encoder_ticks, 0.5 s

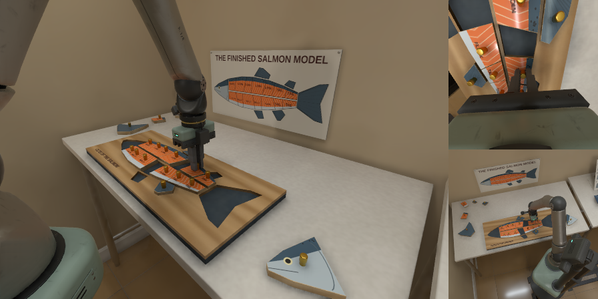R joints 46 28 18 121 -16 33 -65, 410 -215 869, 0 0 -100, 76 -65 0, 12. Torso joints 504. Base. Camera -146 -339 1172, 91 7 -42, 7 -100 -2
2566,2364,2255,3429,1869,2423,1304,12,504,0,0,2048

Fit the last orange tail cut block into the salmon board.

2571,2366,2253,3431,1869,2419,1300,0,504,0,0,2048
